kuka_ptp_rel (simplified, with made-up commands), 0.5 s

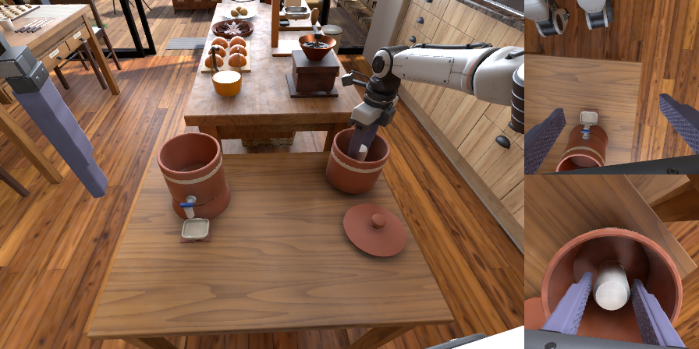R joints 93 36 -122 42 115 -71 154, 598 -423 100, 0 0 -100, 46 -89 0, 53. L joints 130 43 -98 111 124 -98 68, 360 170 392, 0 0 -100, 0 100 0, 128. Torso joints 361. Base. Head -15 47. Camera 147 -21 590, 66 -18 -73, -26 -97 0

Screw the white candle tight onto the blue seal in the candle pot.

R: PTP_REL {A1 -1.27, A2 0.86, A3 4.71, A4 0.56, A5 -4.40, A6 -1.50, A7 -56.40}
L: PTP_REL {A1 0.07, A2 -0.08, A3 0.04, A4 -0.13, A5 0.08, A6 -0.10, A7 -0.01}
SET_torso({t1 -0.8})
